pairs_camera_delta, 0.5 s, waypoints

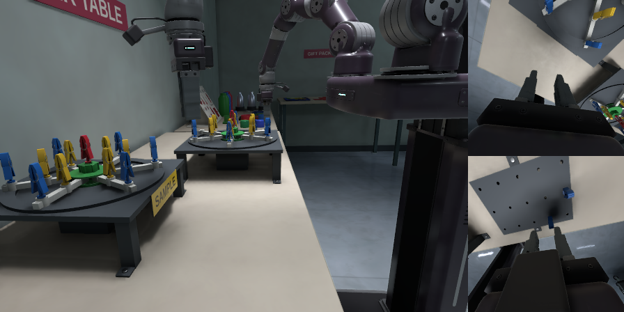R 154 -177 1299, 3 97 25, 16 -26 95, 34. L -82 -83 524, 4 96 27, -29 -25 92, 36. Base. Camera 291, -3 -96 -27

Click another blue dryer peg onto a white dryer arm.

R: position x=+4 y=+49 z=+26 rotation rx=+0.8 ry=-3.7 rz=-0.9 | L: position x=+0 y=+0 z=-1 rotation rx=+0.1 ry=+0.0 rz=+0.0 | base forward=+0 left=+0 turn_left=+0.0
